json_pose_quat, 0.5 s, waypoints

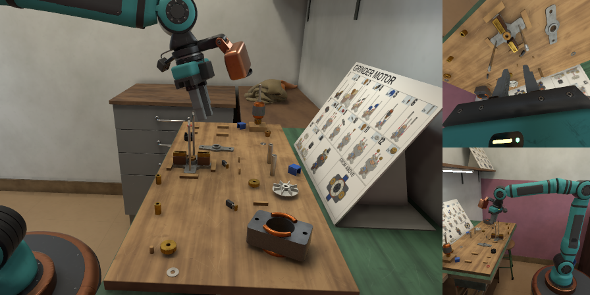R 597 190 159, 29 -2 -96, 10 100 1, 29. Camera 807 -484 357, -22 90 -38, 97 25 2
{"arm": {"position": [0.597, 0.190, 0.159], "rotation": [0.146, 0.049, 0.988, -0.003], "gripper": 0.029}}

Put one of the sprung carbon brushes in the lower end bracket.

{"arm": {"position": [0.647, 0.204, 0.085], "rotation": [0.016, 0.334, 0.942, -0.005], "gripper": 0.014}}
